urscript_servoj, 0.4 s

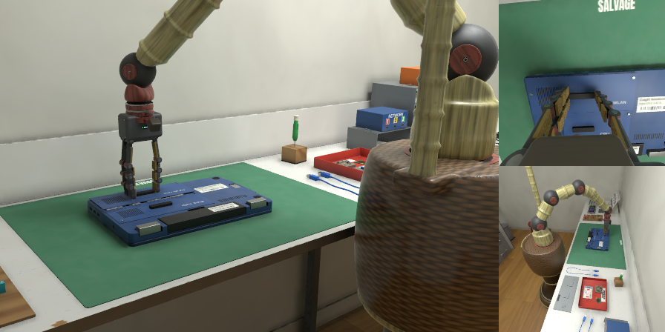R joints -36 39 31 66 0 45 38, 591 401 56, -1 -1 -100, -4 -100 1, 54. Torso joints 260. Base. Camera -498 965 448, 74 -61 -27, -63 -78 2
servoj([-0.6211, 0.6813, 0.5335, 1.1458, -0.0055, 0.7846, 0.6698])
rq_move(150)
set_torso([0.260])
set_base([0.000, 0.000, 0.0000])

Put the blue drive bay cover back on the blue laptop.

servoj([-0.6221, 0.6942, 0.5378, 1.1408, -0.0056, 0.7725, 0.6709])
rq_move(178)
